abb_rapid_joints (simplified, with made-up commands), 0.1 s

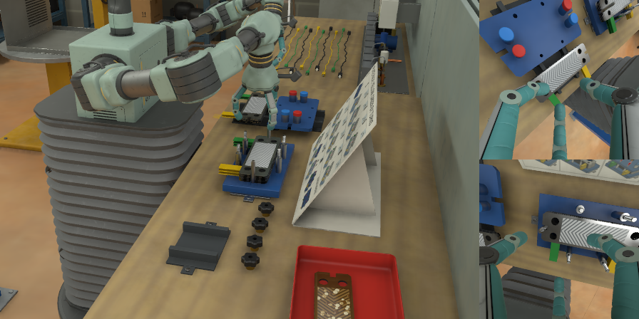R joints 109 31 -88 109 -103 106 -24, 436 -78 134, 0 15 -99, -36 -92 -14, 98, tips 0 -60 147, 47 27 147, -49 28 147. L joints 91 75 -63 111 -93 116 -84, 375 310 164, 0 -53 -85, 0 -85 53, 45, tips 0 43 146, 22 -12 147, -21 -10 146. Torso joints 247. Base. Camera 687 -1395 692, -20 87 -46, 97 23 1
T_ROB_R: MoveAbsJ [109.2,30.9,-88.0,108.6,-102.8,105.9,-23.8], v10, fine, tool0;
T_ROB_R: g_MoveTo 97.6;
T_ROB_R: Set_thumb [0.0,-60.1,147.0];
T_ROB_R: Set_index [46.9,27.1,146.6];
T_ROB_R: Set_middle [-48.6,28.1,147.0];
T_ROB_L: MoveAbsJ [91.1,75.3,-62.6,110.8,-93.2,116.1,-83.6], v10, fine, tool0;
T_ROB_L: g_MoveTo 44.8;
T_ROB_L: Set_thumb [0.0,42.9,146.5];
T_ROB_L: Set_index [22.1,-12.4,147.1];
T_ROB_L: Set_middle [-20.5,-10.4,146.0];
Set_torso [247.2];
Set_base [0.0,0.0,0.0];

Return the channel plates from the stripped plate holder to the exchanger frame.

T_ROB_R: MoveAbsJ [105.9,28.0,-83.3,111.9,-102.0,100.5,-19.7], v300, fine, tool0;
T_ROB_R: g_MoveTo 79.8;
T_ROB_R: Set_thumb [0.0,-52.1,147.0];
T_ROB_R: Set_index [36.9,21.1,146.6];
T_ROB_R: Set_middle [-38.6,22.1,147.0];
T_ROB_L: MoveAbsJ [90.0,78.1,-63.2,110.7,-93.2,116.2,-87.0], v150, fine, tool0;
T_ROB_L: g_MoveTo 44.4;
T_ROB_L: Set_thumb [0.0,42.7,146.3];
T_ROB_L: Set_index [21.1,-11.8,146.8];
T_ROB_L: Set_middle [-20.3,-10.2,145.9];
Set_base [0.0,-0.2,0.0];
